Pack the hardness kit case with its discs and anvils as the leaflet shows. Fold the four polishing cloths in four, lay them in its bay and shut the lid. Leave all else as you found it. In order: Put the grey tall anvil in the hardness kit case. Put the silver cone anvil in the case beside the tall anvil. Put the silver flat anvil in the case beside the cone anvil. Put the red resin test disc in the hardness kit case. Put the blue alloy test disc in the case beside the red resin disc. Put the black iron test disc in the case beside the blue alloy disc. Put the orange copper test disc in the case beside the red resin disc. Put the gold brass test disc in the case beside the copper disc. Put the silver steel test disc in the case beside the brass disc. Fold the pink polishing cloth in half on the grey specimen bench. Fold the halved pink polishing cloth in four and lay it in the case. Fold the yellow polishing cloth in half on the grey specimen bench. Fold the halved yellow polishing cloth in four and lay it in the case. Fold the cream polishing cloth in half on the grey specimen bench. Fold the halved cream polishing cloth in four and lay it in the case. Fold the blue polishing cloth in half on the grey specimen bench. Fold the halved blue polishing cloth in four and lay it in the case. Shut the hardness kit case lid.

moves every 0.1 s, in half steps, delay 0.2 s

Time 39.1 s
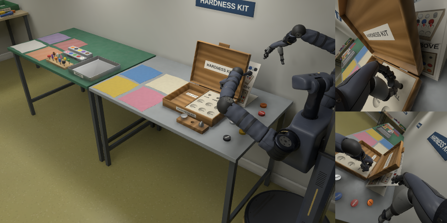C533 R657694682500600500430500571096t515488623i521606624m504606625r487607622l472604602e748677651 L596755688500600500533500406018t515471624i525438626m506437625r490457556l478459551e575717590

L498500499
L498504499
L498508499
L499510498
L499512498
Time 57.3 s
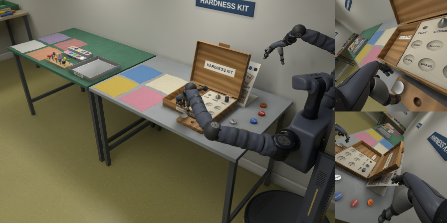C533 R657694682500600500430500571096t515488623i521606624m504606625r487607622l472604602e748677651 L525762651500600500533500406062t515492625i524415625m506415625r490460566l479461559e555732554

hold
L500500500
hold
hold
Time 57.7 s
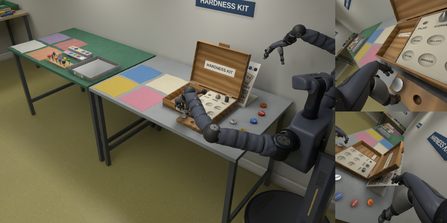C533 R657694682500600500430500571096t515488623i521606624m504606625r487607622l472604602e748677651 L524765650500600500533500406062t515492625i524415625m506415625r490460566l479461559e555734553

L502504501e501494498
L502508501
L500514500
L500520500
L500522500
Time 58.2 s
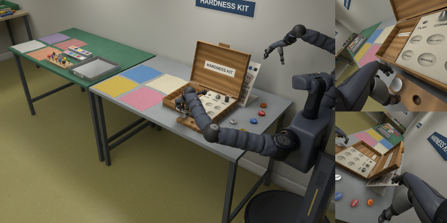C533 R657694682500600500430500571096t515488623i521606624m504606625r487607622l472604602e748677651 L524767650500600500533500406062t515492625i524415625m506415625r490460566l479461559e555733552

L500522500
L502518501
L502510501
L500504500
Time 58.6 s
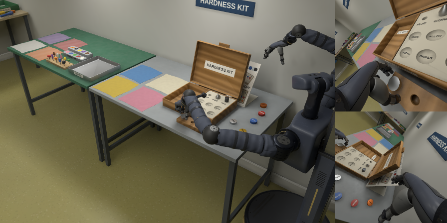C533 R657694682500600500430500571096t515488623i521606624m504606625r487607622l472604602e748677651 L524771650500600500533500406062t515492625i524415625m506415625r490460566l479461559e554735552

hold
hold
Lt500496500i500505500m500504500
Lm500505500
Lt500496500i500505500m500505500
